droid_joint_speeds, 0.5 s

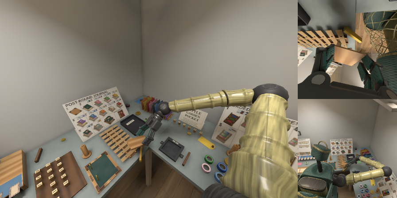R joints 137 72 31 130 -37 -47 -66, 510 -211 115, -11 75 -66, -99 -3 14, 75. Torso joints 560. Base. Head -29 30. Camera 129 -45 634, 76 -42 -50, -49 -87 0

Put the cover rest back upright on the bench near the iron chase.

[0.01, 0.01, 0.03, 0.00, 0.00, -0.03, 0.03, 0.38, 0.000, 0.000, 0.000, 0.000, 0.00, 0.00]
